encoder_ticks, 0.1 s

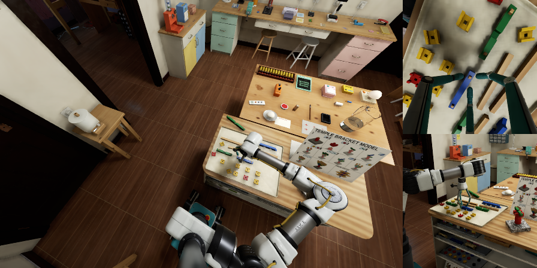R joints 106 30 -110 110 92 -73 71, 570 -58 34, 0 0 -100, 99 13 0, 35, tips 0 -24 200, 20 12 199, -21 12 200. Torso joints 260. Base. Camera 138 27 1006, 41 24 -88, 50 -87 0
3252,2388,795,3300,3094,1219,2854,35,0,-24,200,20,12,199,-21,12,200,260,0,0,2048

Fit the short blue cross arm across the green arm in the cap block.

3245,2389,791,3301,3084,1224,2857,35,0,-24,200,21,12,199,-21,12,200,260,0,0,2048
